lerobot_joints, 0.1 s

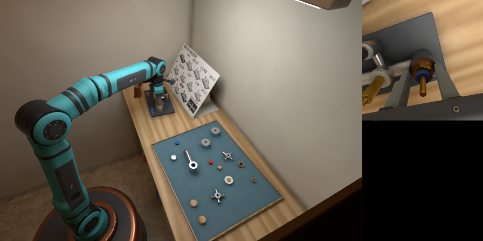R joints -14 7 96 0 78 -136, 700 162 87, 0 0 -100, -50 -87 0, 40. Camera 214 -563 825, 46 51 -73, 74 -67 0
{"j1.pos": -14.3, "j2.pos": 6.8, "j3.pos": 95.7, "j4.pos": 0.0, "j5.pos": 77.6, "j6.pos": -135.8, "grip.pos": 36}

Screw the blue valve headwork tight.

{"j1.pos": -14.2, "j2.pos": 6.8, "j3.pos": 95.7, "j4.pos": 0.1, "j5.pos": 77.7, "j6.pos": -135.9, "grip.pos": 15}
